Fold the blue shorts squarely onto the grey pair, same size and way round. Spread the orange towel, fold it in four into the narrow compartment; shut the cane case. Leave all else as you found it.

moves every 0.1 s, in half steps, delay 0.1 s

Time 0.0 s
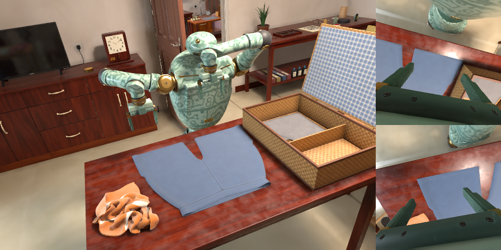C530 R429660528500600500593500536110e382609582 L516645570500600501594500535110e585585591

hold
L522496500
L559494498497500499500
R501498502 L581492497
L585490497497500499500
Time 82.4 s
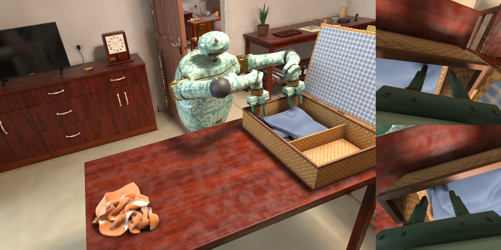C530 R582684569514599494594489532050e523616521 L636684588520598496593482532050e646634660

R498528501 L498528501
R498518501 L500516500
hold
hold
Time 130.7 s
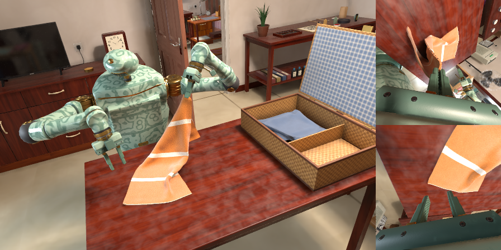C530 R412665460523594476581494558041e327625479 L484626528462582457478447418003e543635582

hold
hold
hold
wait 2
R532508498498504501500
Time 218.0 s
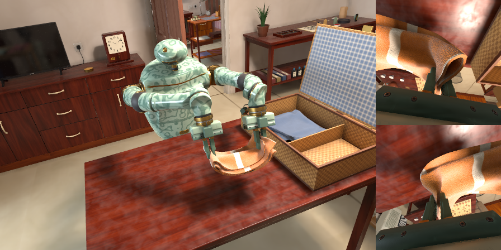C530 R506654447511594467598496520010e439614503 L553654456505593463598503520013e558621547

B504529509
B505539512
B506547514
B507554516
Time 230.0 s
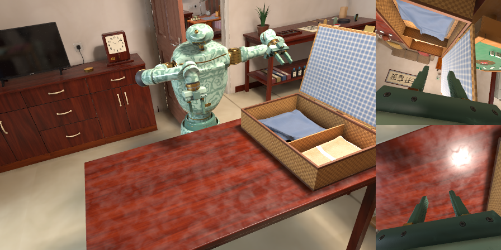C530 R496657537508598480595499530050e428617583 L625624608528548417593506535044e642629711

R464498504 L531466554484498499500
R477498502500498500500 L518480533490498498500
L505494511
hold
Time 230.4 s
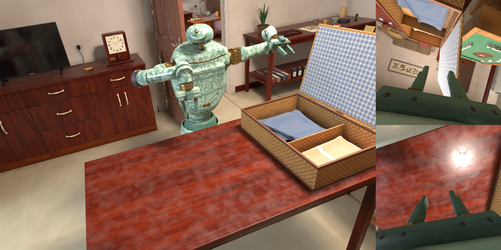C530 R489656538508598480595499531050e422617585 L631617619530537412593508536044e638632726

hold
L516478506491498500500
L536458509482498500500
L544452512478498500500
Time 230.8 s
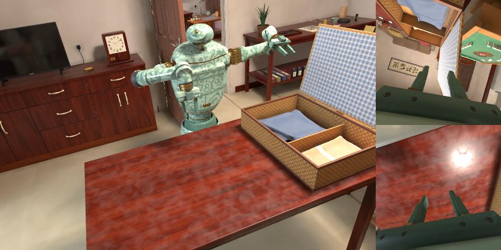C530 R488656538508598480595499531050e422618585 L633616619531535412593509536044e638632727

L542454513478498500500
L542452513479498499500
L541452511479498499500
L539452512478498500500
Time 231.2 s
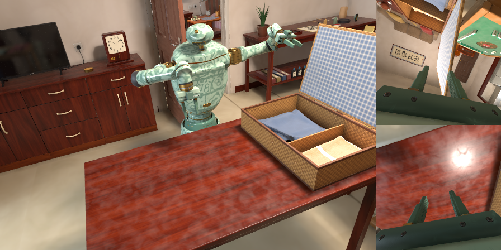C530 R488656538508598480595499531050e422618585 L643605621532521408592515535044e636633733

L542452513478498500500e496510511
L542452513479498499500e499510503
L537456513479498499500
L524474508
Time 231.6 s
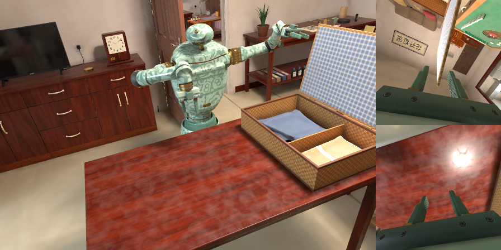C530 R489656538508598480595499531050e422618585 L652595623533506406592520534044e635635734

L507490505496498500500
hold
hold
L500500500
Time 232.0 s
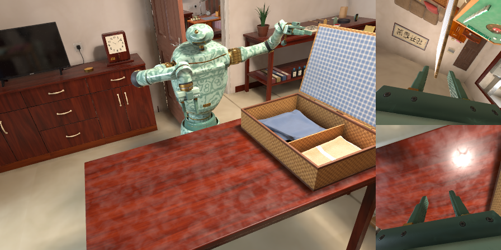C530 R488656538508598480595499531050e422618585 L655591625534500406592522534044e635635735

hold
L504496494
L511492481
L516490472501502497500
L517488472
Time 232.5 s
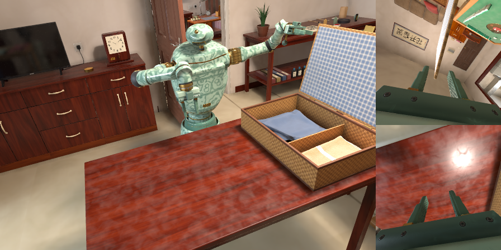C530 R488656538508598480595499531050e422618585 L656591622534500406592522534044e636634733

L517488472499500498497
L516488472
L515490471500500500500
L513492472
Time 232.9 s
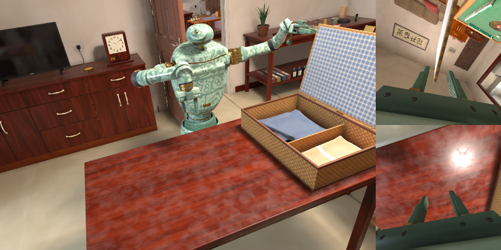C530 R489656538508598480595499531050e422618585 L660588616533500406592521533041e638632726

L511494472500500500496
L511494472
L511494472500500500497
L510496471
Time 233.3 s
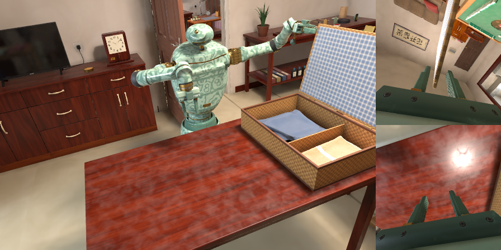C530 R489656538508598480595499531050e422618585 L663587609533500406592521533037e641631719

L508496476
hold
hold
hold
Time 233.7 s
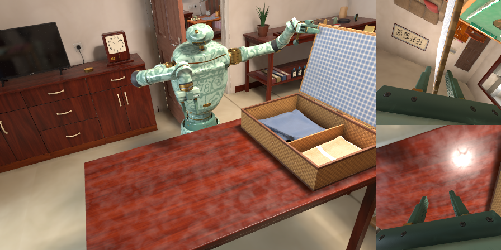C530 R489656538508598481595499531050e422618585 L665587604533501406592521532034e642630714

L499500503500500500490
hold
hold
hold
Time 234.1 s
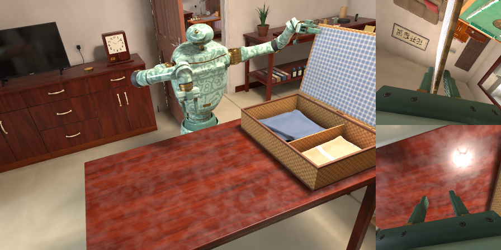C530 R489656538508598480595499531050e422618585 L665587604533501406592521533024e642630715

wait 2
L490496498500500496497
L479494493501500493500
L468492489504500489500
L461492488505500487500
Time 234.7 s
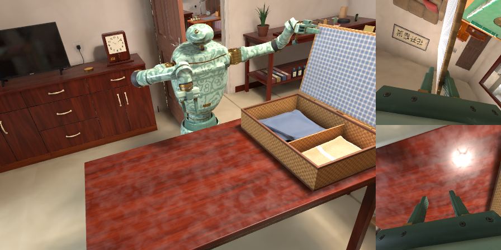C530 R489656538508598480595499531050e422618585 L662586603533500406593517533021e642630714

L457492485505500487500
L453492485505500487497
L453494485505500487500
L453494485506500484500e503490483
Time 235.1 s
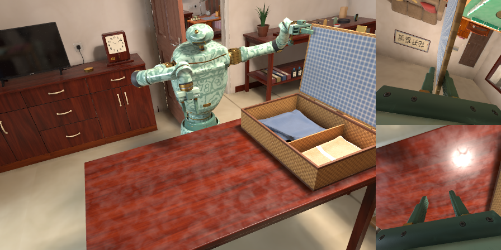C530 R489656538508598480595499531050e423618585 L652585600534500406594506533018e642628710

L453496485506500484500e502488481
L453498485506500484500e503492479
L449502482506502484500e504494476
L447504481506500484500e502492472
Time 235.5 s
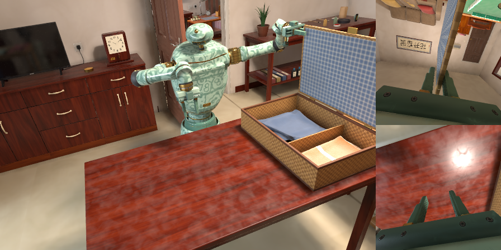C530 R489656538508598481595499531050e423617585 L642585596533500406594493533018e643626706

L439506480507500481500e501488466
L431508478509500478500e501484460
L426514476508500476500e498482454
L423518475508500476500
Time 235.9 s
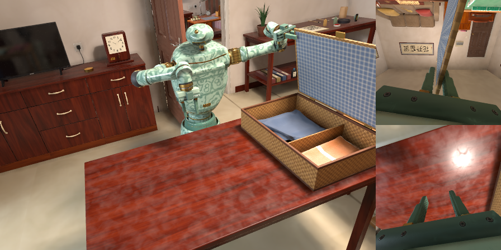C530 R489656538508598480595499531050e422618585 L628587591534500406592477533018e643624698

L423524475510500475500
L425528474509500473500
L428532475509502473500
L431536476510500475500
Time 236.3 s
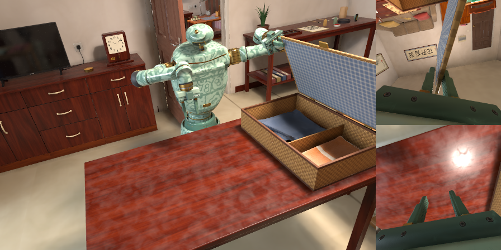C530 R488656538508598480595499531050e423618585 L611593586533500406585457530018e641621686

L431540478510500475500
L432542479508500476500e482490444
L434546478508500476500
L439548479509500473500
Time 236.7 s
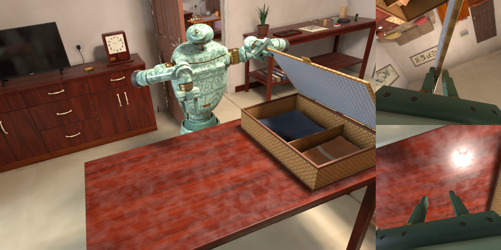C530 R489656538508598480595499531050e422618585 L596602580533500406575439527018e638619673

L442554481509500473500
L445558482510500475500
L447560483508500476500e469510444
L450562484508500476500
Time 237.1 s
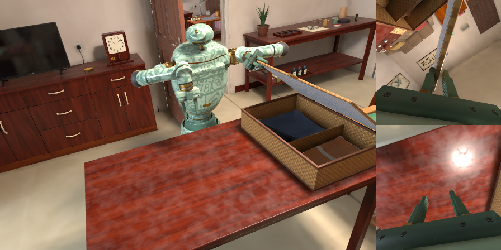C530 R489656538508598480595499531050e423618585 L583615576533500406561424522018e632621660

L453564485510500475500
L455568486509500473500
L459570489508500474500e468524457
L463572489510500475500
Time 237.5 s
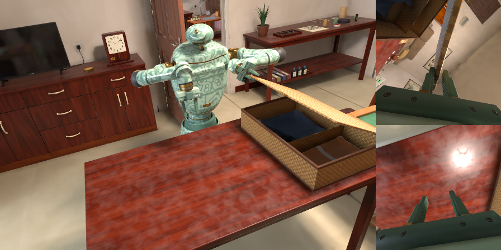C530 R489656538508598480595499531050e423618585 L573630572534500406545412516018e625625648

L467574491510500475500
L471574492508500476500
L477566493507502479500e478526477
L483556497507502481500e481516483
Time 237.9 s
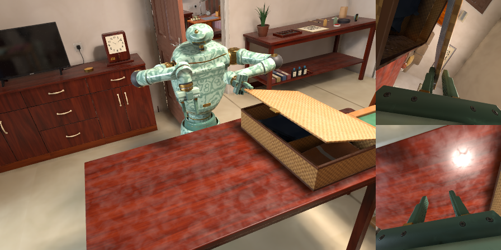C530 R489656538508598481595499531050e423617585 L566647570533500406527404510018e618633641

L487546500506500486500e484516485
L491538500506500488500
L496522500
L498504501501500497500
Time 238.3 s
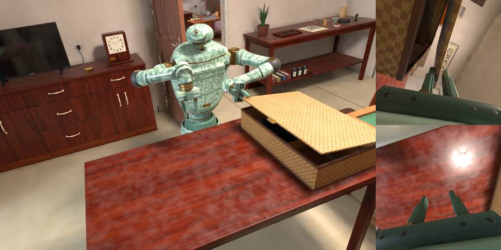C530 R489656538508598481595499531050e423618585 L564657570533500406517402506018e615636637

hold
hold
L496510502501500497500
L495522503501500493500
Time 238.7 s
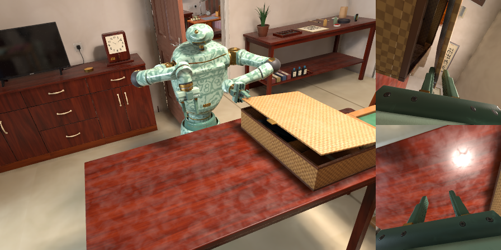C530 R489656538508598480595499531050e422617585 L564657570533500406516401505018e614637637

L494524505503500492500
L495522507503500492500
L495520507501500493500
L495518504502500495500e493506495
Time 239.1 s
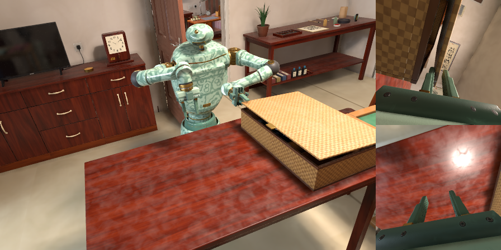C530 R488656538508598481595499531050e422618585 L563663570533500406510401503018e613640636

L497516504502500495500e494502496
L497510504
L497506504
hold
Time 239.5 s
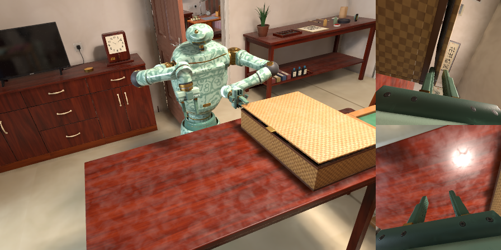C530 R488656538508598480595499531050e422617585 L562666571533500406507400502018e612642636

hold
hold
L497496508
L495496513
L496498515499500498500
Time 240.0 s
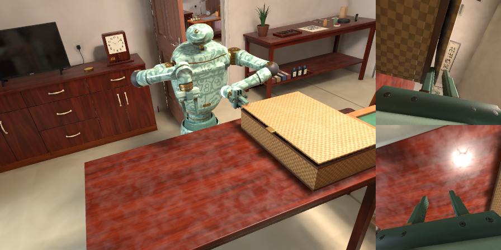C530 R489656538508598481595499531050e423617585 L562666571533500406507400502018e612643636

L496498515
L494498514500500500500
L494498514
L494498516
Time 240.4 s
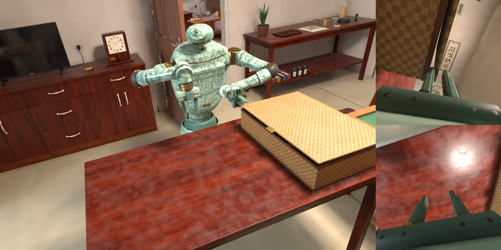C530 R489656538508598481595499531050e423617585 L561666574533500406507400502018e612645636

L496498515
L496498515
L494500514e497508499
L494500516
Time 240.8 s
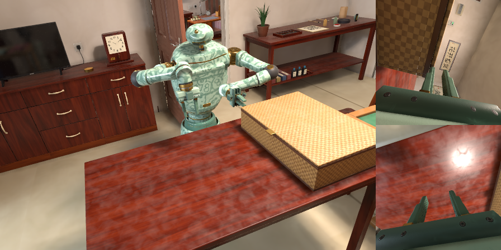C530 R488656538508598480595499531050e422617585 L560666577533500406507400502018e612648637

L493498519500500500510
L492494526
L490490534498500501519
L490484545497500504500
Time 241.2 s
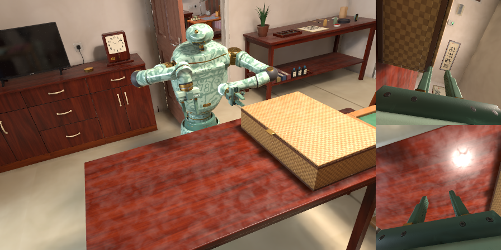C530 R489656538508598481595499531050e423617585 L558666581533501406507400502028e612652637

L492476553497500508523e499568525
L494468556494500512500e493582532
L497466553494500510500
L500478533496498506500
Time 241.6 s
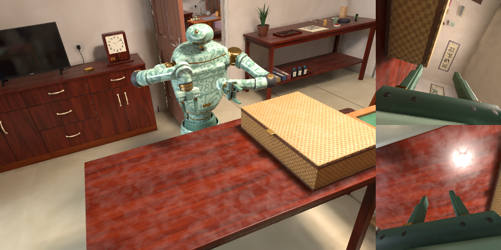C530 R488656538508598481595499531050e422618585 L557661592533501406513401504070e611666643

L501492511
hold
hold
hold
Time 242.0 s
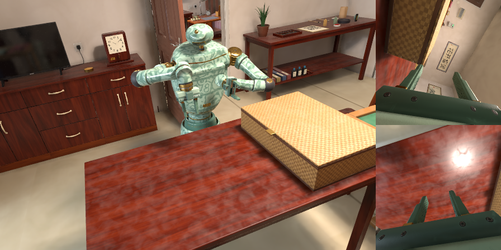C530 R488656538508598481595499531050e422618585 L557658596534501406516401505070e610671645

R499488503e502488504 L499488503e497512517
R499470503e502472508 L497472504e491520537
R498454505e503458512 L498458505497500499500e486512549
R498446505497500499500e504452513 L498448505e482506551
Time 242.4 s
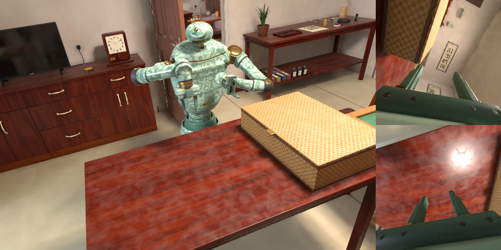C530 R488652538508598480595499531050e423614586 L557654596534500406516401505070e609673649

R501444502e506450513 L499446503e477504549
R500450500e510454511 L499452503e479496544
R500456500e509458509 L499456503e480490541
R500458500e509458509 L498456501e478490542
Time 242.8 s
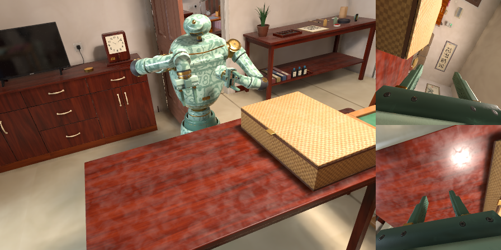C530 R488640538508598480595499531050e424604589 L557642597534500406516401506070e604674659

R500460500500500500500e509458509 L498460501500502500500e474490543
R500462500e509462509 L500464500e470496548
R502472499e508468507 L500472500e464500550
R501488497500500500500e506482504 L500486500500500500500e461512548
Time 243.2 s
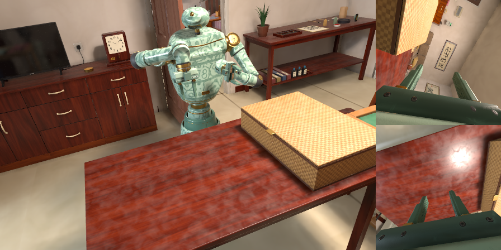C530 R488632538508598480595499531050e426595591 L557634596533500406516401506070e597672669

Re504496500 L500498500e469518533
Le487512511
R500498500500500500500
hold
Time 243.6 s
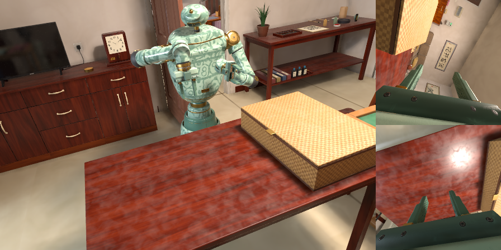C530 R489632538508598481595499531050e427593591 L557633596533500406516401505070e591675676

hold
hold
hold
hold
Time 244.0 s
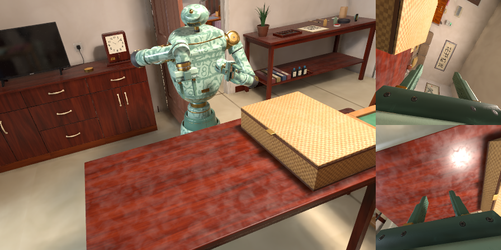C530 R489631538508598481595499531050e427593591 L557633596533500406516401506070e592675675

hold
hold
hold
hold
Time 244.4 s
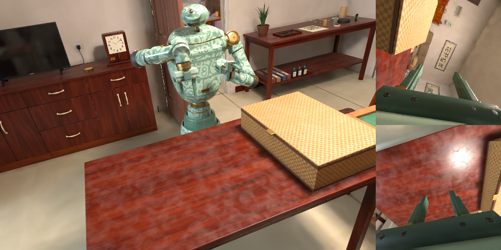C530 R489631538508598481595499531050e427593591 L557633596533500406516401506070e592675675

hold
hold
hold
hold
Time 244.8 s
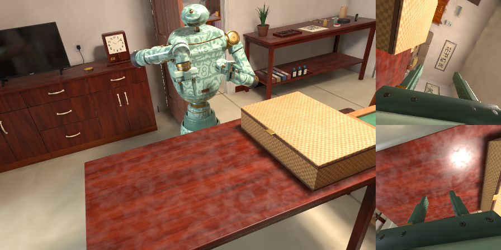C530 R489631538508598481595499531050e427593591 L557633596533500406516401506070e592675675

done
